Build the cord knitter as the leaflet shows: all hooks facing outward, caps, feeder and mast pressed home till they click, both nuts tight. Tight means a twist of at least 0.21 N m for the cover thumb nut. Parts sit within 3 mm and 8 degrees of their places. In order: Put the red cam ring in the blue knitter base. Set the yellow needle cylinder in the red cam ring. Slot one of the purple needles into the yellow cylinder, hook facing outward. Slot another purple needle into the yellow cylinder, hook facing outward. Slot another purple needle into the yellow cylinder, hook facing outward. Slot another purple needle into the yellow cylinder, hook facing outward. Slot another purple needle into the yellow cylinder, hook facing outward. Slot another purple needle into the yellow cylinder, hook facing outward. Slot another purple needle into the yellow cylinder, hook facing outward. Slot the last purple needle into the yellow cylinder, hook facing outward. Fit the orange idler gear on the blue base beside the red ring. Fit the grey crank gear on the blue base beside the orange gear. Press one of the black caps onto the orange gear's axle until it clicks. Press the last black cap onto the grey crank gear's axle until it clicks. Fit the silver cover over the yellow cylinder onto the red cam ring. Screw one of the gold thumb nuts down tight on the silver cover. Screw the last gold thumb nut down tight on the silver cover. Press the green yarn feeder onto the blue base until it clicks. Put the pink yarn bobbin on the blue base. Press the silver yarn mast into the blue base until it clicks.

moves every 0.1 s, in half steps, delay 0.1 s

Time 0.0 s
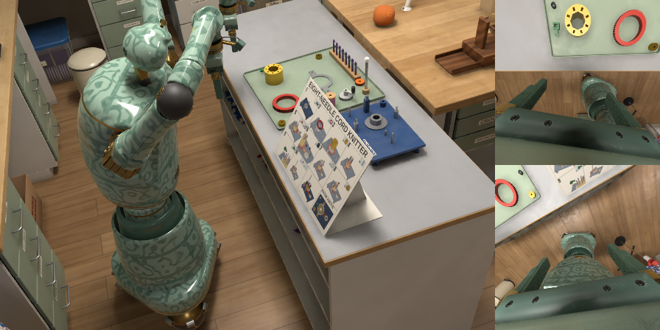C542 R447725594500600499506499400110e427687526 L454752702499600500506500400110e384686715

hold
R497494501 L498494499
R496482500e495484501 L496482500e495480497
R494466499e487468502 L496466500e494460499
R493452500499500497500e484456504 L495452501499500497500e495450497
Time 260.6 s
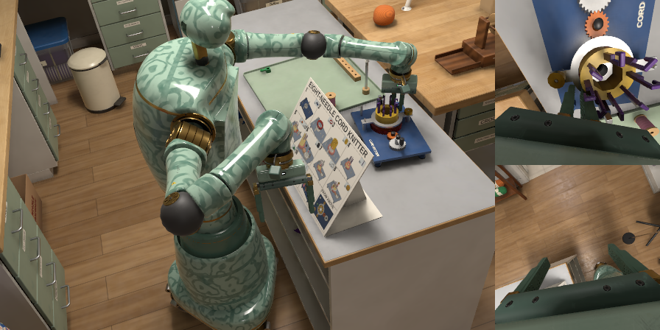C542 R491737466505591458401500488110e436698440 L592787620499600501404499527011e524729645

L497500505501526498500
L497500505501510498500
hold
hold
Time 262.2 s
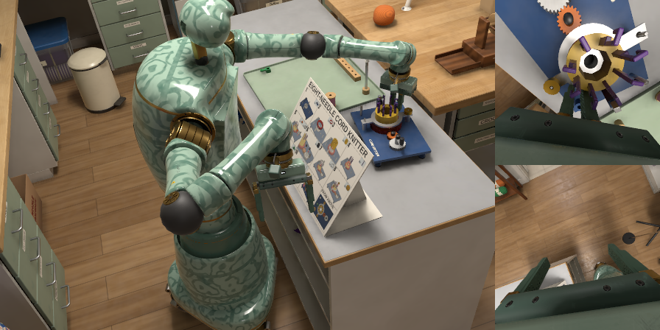C542 R491737467505591458401500487110e437698440 L591787621500600502419499559012e524730646

L500484500
L502468501
L502460501
L499454502
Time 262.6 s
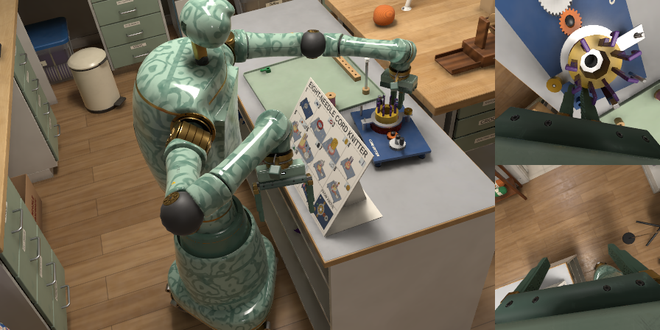C542 R491737466505591458401500488110e437698440 L592783621500600502419499559013e524727647

L499444502
L501436503
L500442500
L500454500
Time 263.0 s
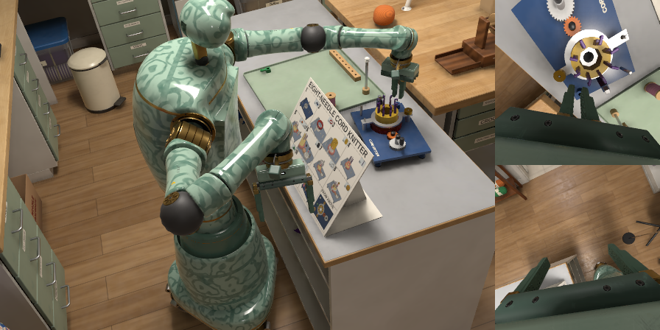C542 R491737466505591458401500488110e437698440 L592770621500600501419499559013e525721647

L500474500
hold
hold
hold
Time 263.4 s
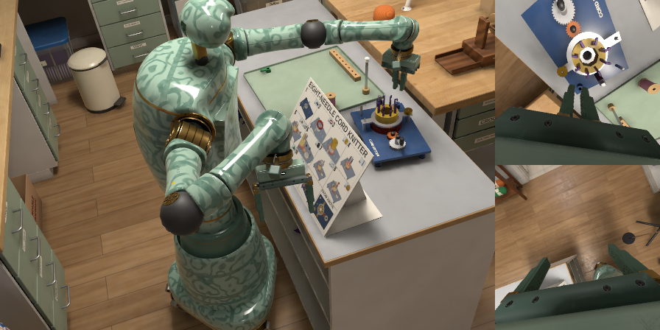C542 R491737466505591458401500488110e437698440 L592766621500600501419499559013e525720647

L498500508 B500499499
L493500519 B501497496
L491498532500496500500 B502495492
L488498544500494500500 B503492489
L486500556499494502500 B503490486
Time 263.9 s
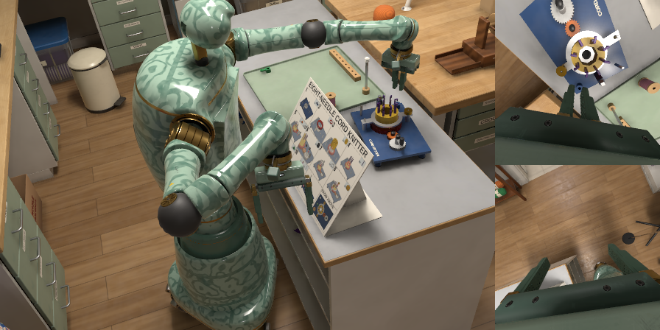C542 R489737464504591458401500489110e434698437 L592766622500600502419499559013e526721649

L483498564499494502500 B504488483
L480498570500494500500e481498565 B504487481
L480500570500492500500 B504487482
L481498568500492500500 B504487482
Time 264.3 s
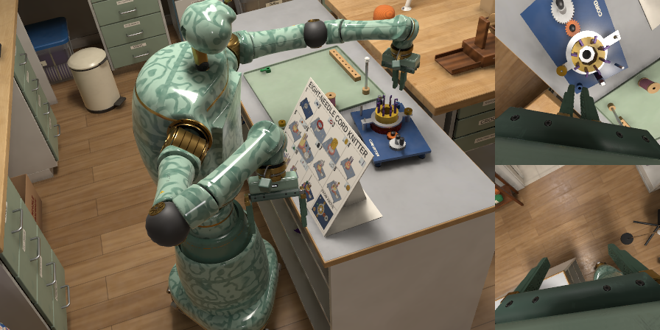C542 R484737454502591458400500495110e427698431 L592766622500600501420499559013e527721652

L485498561500494500500 B504489484
L486500552500496500500 B504490486
L490500538499496502500 B502493490
L493500524 B501496494
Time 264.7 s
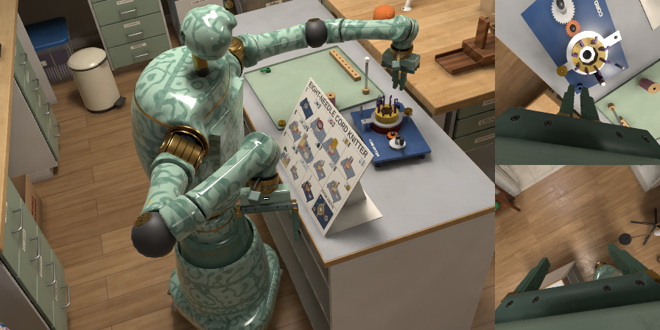C542 R479737446500591458400500499110e422698426 L592766621500600501420499560013e527722651

L496498511
hold
hold
hold
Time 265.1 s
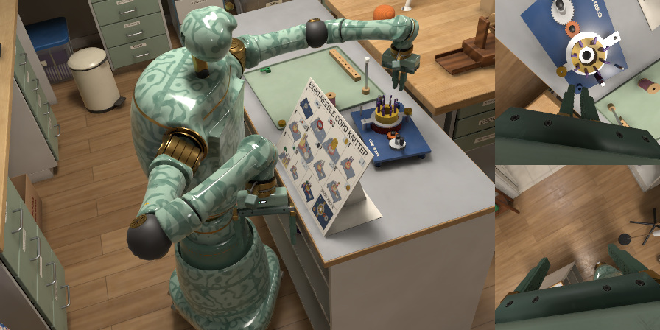C542 R478737446500591458400500500110e421698426 L592766622499600501420499559013e527722651

L498498499500498500500
L501496498500486500500
L505494496500474500500
L506494494500468500500
